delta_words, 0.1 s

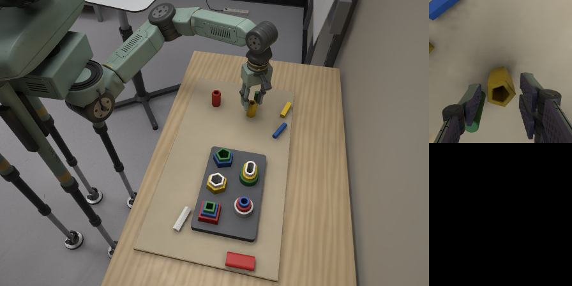R 131 740 761, 0 100 0, -95 0 -32, 43. Base. Camera 820, 0 79 62, 100 0 0

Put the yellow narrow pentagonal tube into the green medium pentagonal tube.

R right 0 tipnear 1 close 23
